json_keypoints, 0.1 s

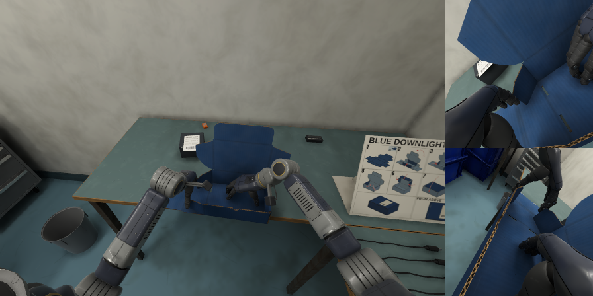R 529 -24 15, 3 2 -100, 18 98 2, 96, tips 15 -11 123, 21 104 125, 3 103 125, -12 105 122, -28 103 103. L 516 175 50, 0 0 -100, -100 -1 0, 95, tips 14 10 123, 18 -95 126, 4 -104 125, -12 -103 121, -28 -101 104. Base. Camera 112 10 646, 75 8 -66, 11 -99 0
{"right": {"points": [525.4, -26.7, 135.1, 518.3, -81.4, 13.7, 539.0, 32.7, 16.6], "thumb": [15.4, -11.0, 123.1], "index": [21.0, 103.9, 124.8], "middle": [2.9, 103.2, 124.8], "ring": [-12.4, 104.9, 121.6], "little": [-28.2, 102.9, 103.1]}, "left": {"points": [515.8, 174.7, 170.2, 458.7, 174.5, 50.1, 573.4, 175.2, 50.3], "thumb": [14.0, 10.3, 123.2], "index": [18.3, -95.4, 126.3], "middle": [4.1, -103.6, 125.2], "ring": [-12.1, -103.5, 121.4], "little": [-27.8, -101.2, 103.8]}, "base": [0.0, 0.0, 0.000]}

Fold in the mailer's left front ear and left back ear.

{"right": {"points": [525.0, -22.9, 122.8, 515.4, -82.1, 3.7, 535.3, 32.2, 1.8], "thumb": [15.6, -10.1, 123.3], "index": [21.0, 104.5, 124.6], "middle": [4.1, 105.5, 126.5], "ring": [-12.3, 105.0, 121.5], "little": [-27.5, 103.4, 102.8]}, "left": {"points": [528.5, 152.7, 170.5, 471.3, 152.7, 50.5, 585.7, 152.3, 50.6], "thumb": [14.6, 16.8, 120.7], "index": [21.3, -91.4, 125.3], "middle": [4.1, -91.6, 125.2], "ring": [-12.1, -91.5, 121.4], "little": [-27.8, -97.2, 105.8]}, "base": [0.0, 0.1, 0.000]}
